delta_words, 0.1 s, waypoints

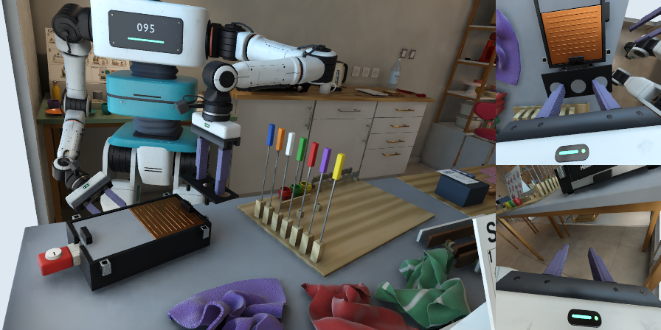R -310 565 828, 83 39 -39, -54 43 -73, 50. L -53 359 715, -1 100 -1, -67 0 74, 66. Base. Camera 1241, 4 38 92, 99 -11 0

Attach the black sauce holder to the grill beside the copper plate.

R right 0 tipaway 0 L left 1 down 22 cw 1 close 10 B500500501
